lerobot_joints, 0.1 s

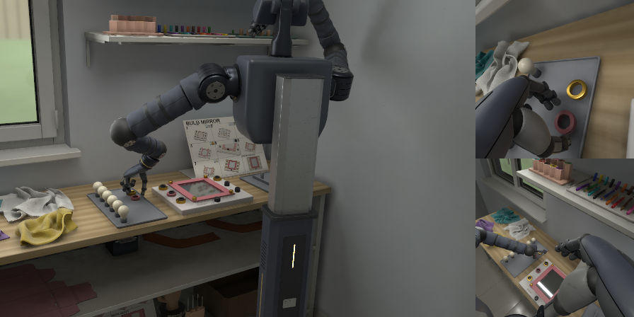R joints 104 28 -33 113 -68 97 -109, 287 -28 1459, -33 38 -87, 76 65 0, 96, tips 15 -12 123, 21 106 124, 4 106 125, -13 107 122, -28 104 102. L joints 19 58 -53 96 15 -73 106, 453 435 800, 0 0 -100, -53 -85 0, 47, tips 15 -15 125, 23 -77 126, 7 -78 125, -10 -40 66, -21 -39 59. Torso joints 800. Base. Camera -1414 618 1503, 91 -30 -28, -30 -95 5
{"right_j1.pos": 103.5, "right_j2.pos": 27.7, "right_j3.pos": -32.9, "right_j4.pos": 113.2, "right_j5.pos": -67.7, "right_j6.pos": 97.2, "right_j7.pos": -109.2, "right_grip.pos": 100, "right_thumb_x.pos": 15.0, "right_thumb_y.pos": -12.1, "right_thumb_z.pos": 123.1, "right_index_x.pos": 21.1, "right_index_y.pos": 105.7, "right_index_z.pos": 124.2, "right_middle_x.pos": 4.0, "right_middle_y.pos": 106.3, "right_middle_z.pos": 125.3, "right_ring_x.pos": -12.5, "right_ring_y.pos": 106.7, "right_ring_z.pos": 121.6, "right_little_x.pos": -28.2, "right_little_y.pos": 104.4, "right_little_z.pos": 102.2, "left_j1.pos": 19.1, "left_j2.pos": 58.4, "left_j3.pos": -53.2, "left_j4.pos": 96.4, "left_j5.pos": 15.0, "left_j6.pos": -72.9, "left_j7.pos": 105.8, "left_grip.pos": 49, "left_thumb_x.pos": 15.1, "left_thumb_y.pos": -15.4, "left_thumb_z.pos": 124.6, "left_index_x.pos": 23.3, "left_index_y.pos": -77.2, "left_index_z.pos": 125.6, "left_middle_x.pos": 6.6, "left_middle_y.pos": -77.8, "left_middle_z.pos": 125.4, "left_ring_x.pos": -9.6, "left_ring_y.pos": -40.5, "left_ring_z.pos": 65.6, "left_little_x.pos": -21.4, "left_little_y.pos": -39.0, "left_little_z.pos": 59.2, "t1.pos": 799.5, "forward.pos": 0.0, "left.pos": 0.0, "turn_left.pos": 0.0}

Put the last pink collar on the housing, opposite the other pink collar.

{"right_j1.pos": 103.5, "right_j2.pos": 27.7, "right_j3.pos": -32.9, "right_j4.pos": 113.2, "right_j5.pos": -67.6, "right_j6.pos": 97.2, "right_j7.pos": -109.2, "right_grip.pos": 100, "right_thumb_x.pos": 14.9, "right_thumb_y.pos": -12.0, "right_thumb_z.pos": 123.1, "right_index_x.pos": 21.1, "right_index_y.pos": 105.6, "right_index_z.pos": 124.3, "right_middle_x.pos": 3.9, "right_middle_y.pos": 106.3, "right_middle_z.pos": 125.3, "right_ring_x.pos": -12.6, "right_ring_y.pos": 106.7, "right_ring_z.pos": 121.6, "right_little_x.pos": -28.2, "right_little_y.pos": 104.3, "right_little_z.pos": 102.2, "left_j1.pos": 18.4, "left_j2.pos": 56.7, "left_j3.pos": -53.6, "left_j4.pos": 93.9, "left_j5.pos": 13.5, "left_j6.pos": -71.3, "left_j7.pos": 106.3, "left_grip.pos": 38, "left_thumb_x.pos": 15.1, "left_thumb_y.pos": -21.4, "left_thumb_z.pos": 124.6, "left_index_x.pos": 23.3, "left_index_y.pos": -72.2, "left_index_z.pos": 125.6, "left_middle_x.pos": 6.6, "left_middle_y.pos": -72.8, "left_middle_z.pos": 125.4, "left_ring_x.pos": -9.6, "left_ring_y.pos": -40.6, "left_ring_z.pos": 65.7, "left_little_x.pos": -21.4, "left_little_y.pos": -38.8, "left_little_z.pos": 59.7, "t1.pos": 799.5, "forward.pos": 0.1, "left.pos": 0.0, "turn_left.pos": 0.0}
